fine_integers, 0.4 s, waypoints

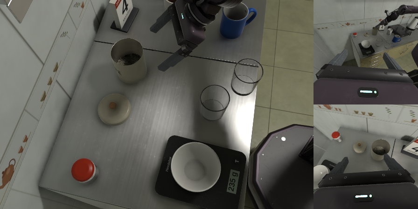R 289 -608 210, 55 -43 -71, -64 -77 -3, 110. L 436 50 411, 4 -90 -43, -100 -3 -2, 110. Camera 592 -302 813, -27 -31 -91, -65 76 -7
28888,-60787,21025,25436,-9308,10589,11000,43594,5042,41134,15468,-15236,10064,11000

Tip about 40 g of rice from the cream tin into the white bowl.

28483,-67207,14771,22256,-13934,8487,11000,43654,4981,41142,15456,-15238,10078,11000
